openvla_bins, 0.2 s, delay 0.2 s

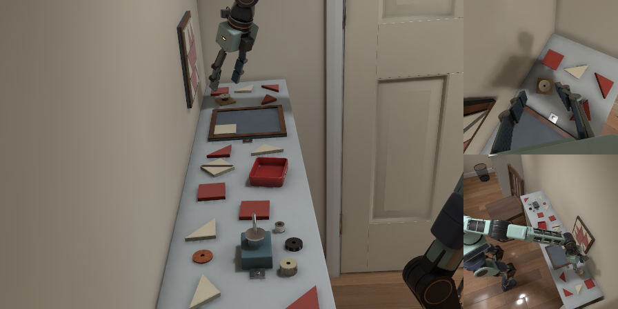R -18 -214 1433, -21 70 69, 74 -35 58, 72. Base. Camera 518, -8 -89 -44

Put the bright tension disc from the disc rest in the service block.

126 130 140 128 128 128 82 128 128 128
